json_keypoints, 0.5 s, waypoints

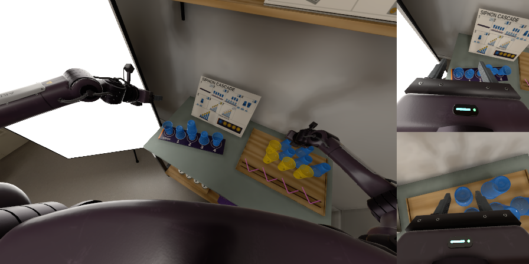R 591 -527 871, 47 -32 -82, -57 -82 0, 60. L 598 267 1145, 71 -23 -67, -30 -95 1, 77. Base. Camera 127 6 1562, 56 5 -83, 9 -100 0
{"right": {"points": [535.2, -488.7, 969.8, 614.0, -494.7, 871.1, 568.6, -560.2, 871.0]}, "left": {"points": [512.6, 294.4, 1224.8, 583.4, 220.6, 1145.3, 612.6, 313.6, 1144.7]}, "base": [0.0, 0.0, 0.000]}

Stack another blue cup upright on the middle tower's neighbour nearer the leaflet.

{"right": {"points": [536.9, -489.5, 953.0, 615.7, -495.6, 854.3, 570.4, -561.0, 854.2]}, "left": {"points": [512.5, 294.4, 1224.9, 583.2, 220.5, 1145.4, 612.5, 313.4, 1144.7]}, "base": [0.0, -0.2, 0.000]}
